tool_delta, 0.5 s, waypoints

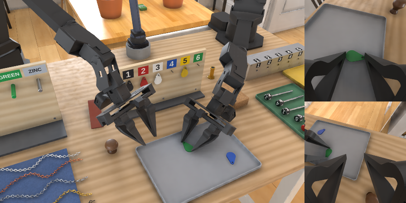R -9 463 422, 48 77 -42, -67 1 -74, 35. L 105 543 473, -52 74 -43, -64 0 77, 37. Camera 558, 0 64 77, 100 -1 0

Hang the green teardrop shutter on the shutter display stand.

R500500500500500500500 L488533440466485464498
